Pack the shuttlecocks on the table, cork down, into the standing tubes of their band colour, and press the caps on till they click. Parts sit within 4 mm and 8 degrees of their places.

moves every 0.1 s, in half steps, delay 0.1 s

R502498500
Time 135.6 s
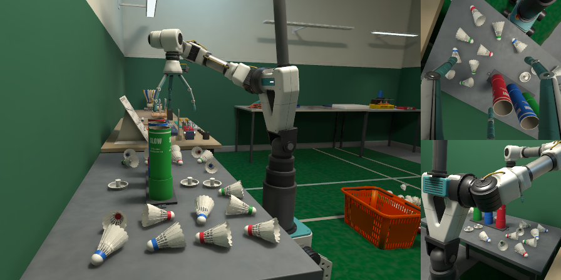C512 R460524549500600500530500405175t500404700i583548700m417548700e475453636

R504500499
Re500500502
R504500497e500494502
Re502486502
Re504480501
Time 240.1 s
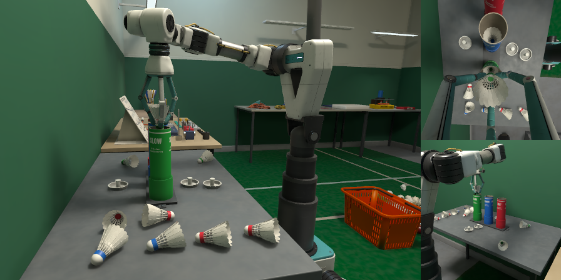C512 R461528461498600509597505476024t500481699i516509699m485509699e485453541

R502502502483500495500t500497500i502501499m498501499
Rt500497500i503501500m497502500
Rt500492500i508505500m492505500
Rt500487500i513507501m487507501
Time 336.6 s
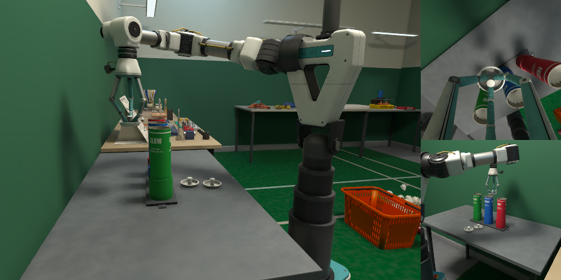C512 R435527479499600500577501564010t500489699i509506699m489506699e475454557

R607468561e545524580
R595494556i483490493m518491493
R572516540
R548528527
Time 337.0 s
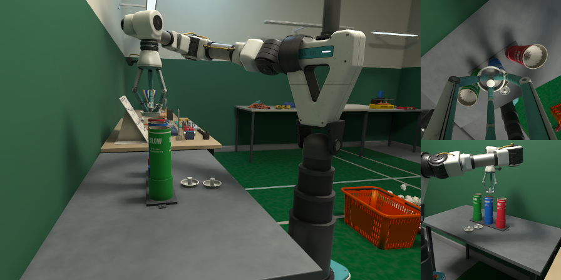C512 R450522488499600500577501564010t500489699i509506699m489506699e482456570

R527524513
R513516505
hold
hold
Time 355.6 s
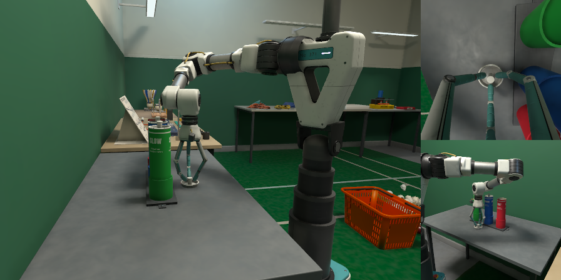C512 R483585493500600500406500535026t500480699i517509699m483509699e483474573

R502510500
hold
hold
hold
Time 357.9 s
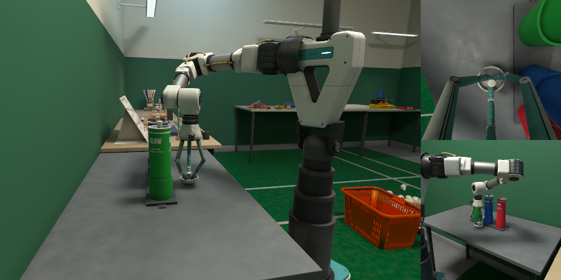C512 R483582493500600500408500539010t500490699i510506699m489507699e484474574

R504358499502528500500
R504346499502530500500
R504340499502532500500
R504340499500532500500
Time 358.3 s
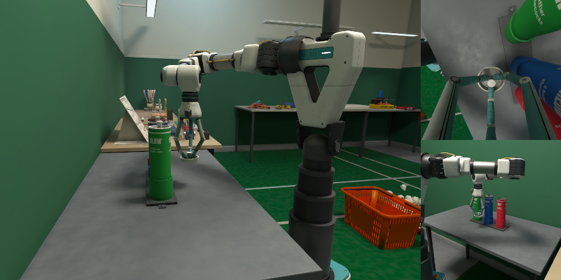C512 R483561493500600500415500552010t500490699i510506699m489507699e488472580

R500340502500534500500
R495340507500532500500
R483344516502532500500
R462358532502532500500
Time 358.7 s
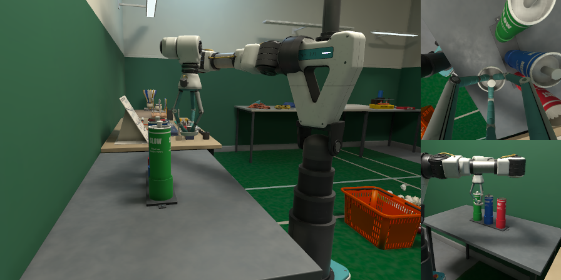C512 R482536493499600500425500566010t500490699i510506699m489507699e490470582

R439376550502534500500
R416414567500534500500
R398450580500534500500
R387486587500532500500
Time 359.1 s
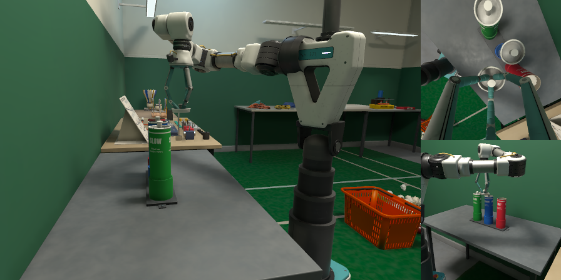C512 R472518501500600500438500579010t500490699i510506699m489507699e492468584

R386508589500530500500
R396524581502528500500
R412532569502524502500
R437538550502518502500t500512496m518490492
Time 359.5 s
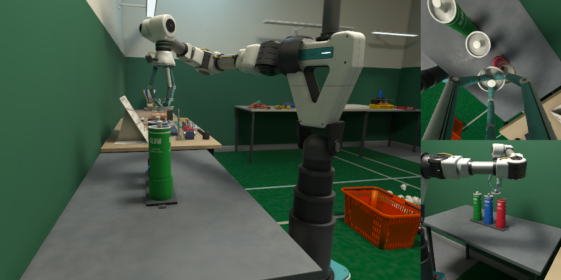C512 R455520514501600499452501588010t500490699i510506699m489507699e497471588

R458540533501512504500
R479530519
R491516508500504502500
hold
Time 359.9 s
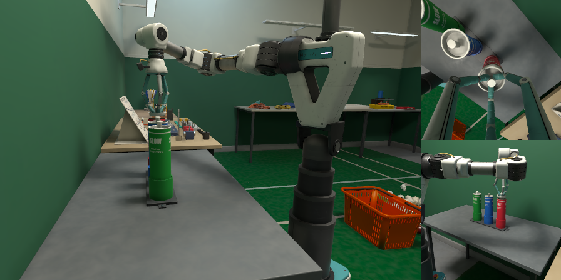C512 R448525520500600500458500591010t500490699i510506699m489507699e499472590

R502500500
hold
hold
R504510497
R504520497
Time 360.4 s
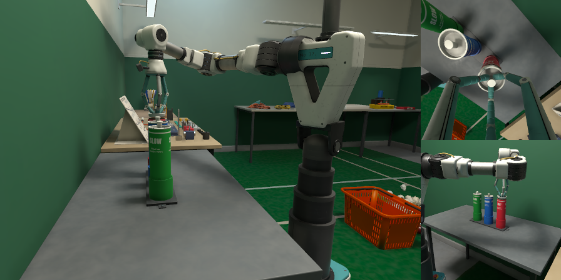C512 R448526520500600500458500591010t500490699i510506699m489507699e500472590

R504528497
R502528498
R502524498
R502524500
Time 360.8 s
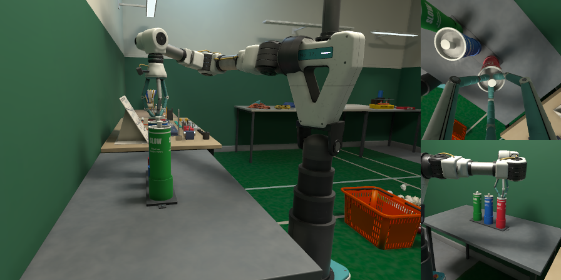C512 R448530520500600500458500591010t500490699i510506699m489507699e500472590

R502530500
R502536502t500512496
R502536502
hold
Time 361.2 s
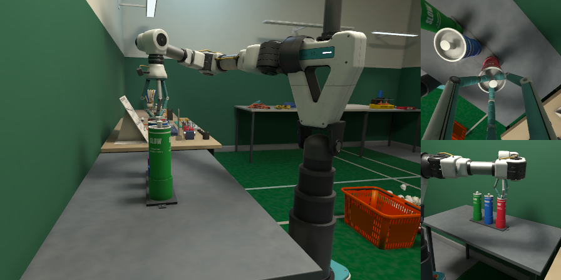C512 R448530519499600499458500591010t500493697i510508699m490509698e500472590

R502512502
R502498502
R502488502
R502482502
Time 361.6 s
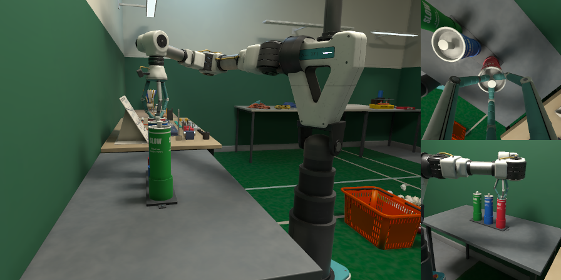C512 R448531519499600500458500591010t500491698i510506698m490508698e500472590

hold
hold
hold
hold
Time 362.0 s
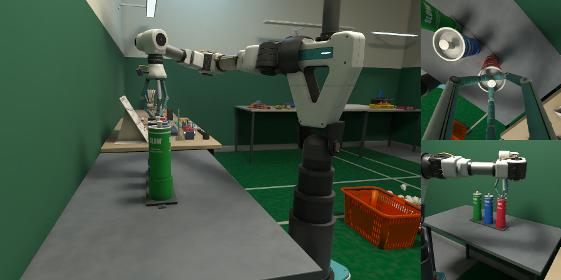C512 R447530520500600500458500591010t500491698i510506699m489508699e500472590

hold
hold
R504502499t500507498i491495497m509494497
R504506499t500501500i500500501m500500501
R504508499t500499500i501500500m499500500
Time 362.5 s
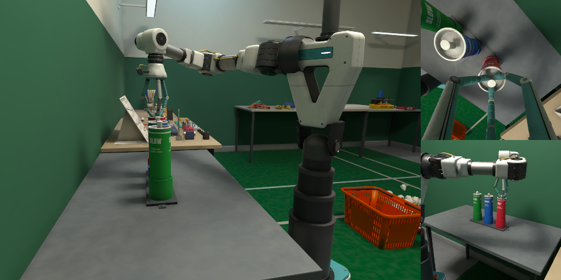C512 R448530520500600500458500591011t500491699i510506699m489508699e500472590

Rt500498500i501501500m499501500
R502500500t500498499i501501499m499501499
R502492500t500498499i502501499m498501499
R502466500t500493500i505502500m495502500
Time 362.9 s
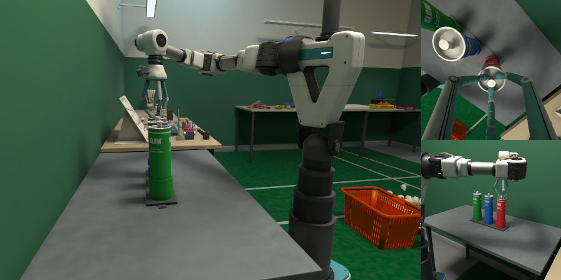C512 R448531520500600500458500591015t500488698i512508699m487509699e500472590

R504440499
R504440499t500495501m498500501
R504458499t500498501
Rm500499500
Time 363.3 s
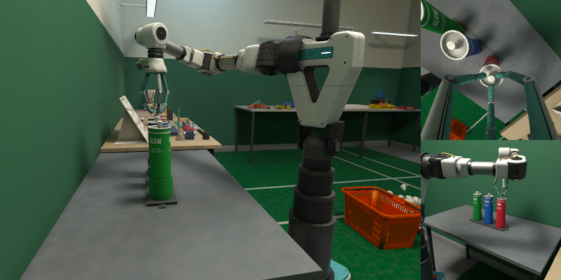C512 R448524520500600500458500591026t500481699i517509699m483510699e499471590

hold
hold
hold
R502458500t500497500i503502500m497502500
R502422500t500491500i508505500m493505500
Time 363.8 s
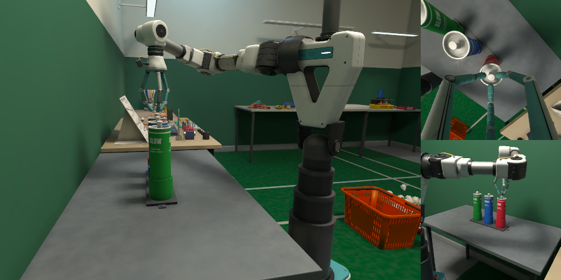C512 R448523520500600500458500591026t500480700i517509699m483510699e499471589

R504400499t500486500i512507500m488507500
R504406499t500484500i514508500m486508500
R504434499t500483500i515509500m485509500
Rm489506500
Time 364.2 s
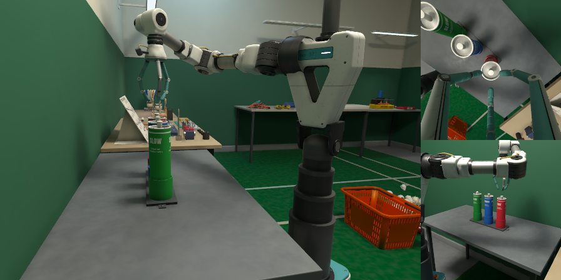C512 R448511520500600500458500591053t500466700i528516699m472516699e496469587

R504484499
hold
hold
hold
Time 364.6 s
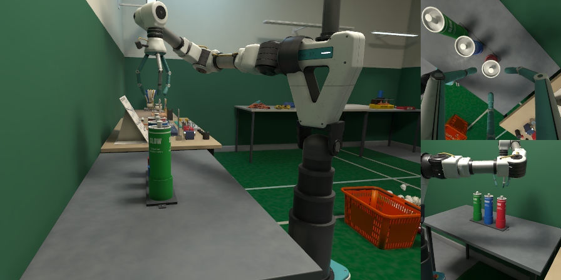C512 R448506520500600500458500591077t500455700i539522699m461522699e495469586

hold
hold
hold
hold
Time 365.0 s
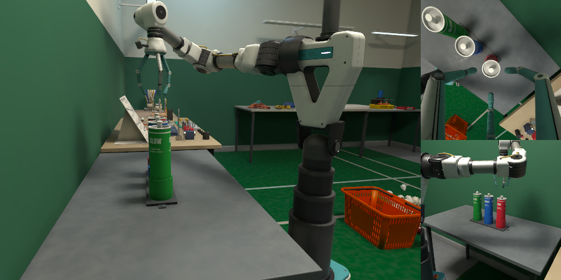C512 R448506520500600500458500591077t500455700i539523699m461522699e495469586

hold
hold
hold
hold
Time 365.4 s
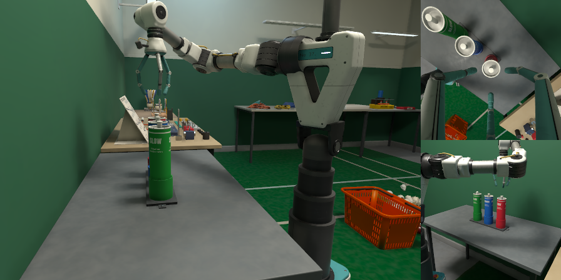C512 R448506520500600500458500591077t500455700i539523699m461522699e495469586

done
